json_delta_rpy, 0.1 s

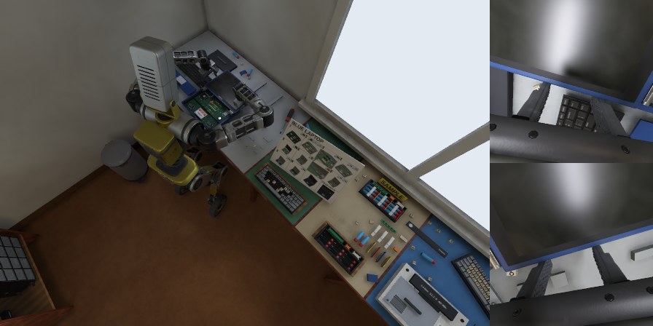R 482 -139 56, 18 -7 -98, 95 -26 19, 60. L 572 188 57, 18 -4 -98, -95 26 -19, 60. Base. Camera -297 -665 1268, 34 24 -91, 54 -84 -2

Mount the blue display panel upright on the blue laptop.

{"left": {"position": {"x": -0.1, "y": 0.1, "z": 0.6}, "rotation": {"roll": 0.3, "pitch": -0.5, "yaw": -0.3}}}
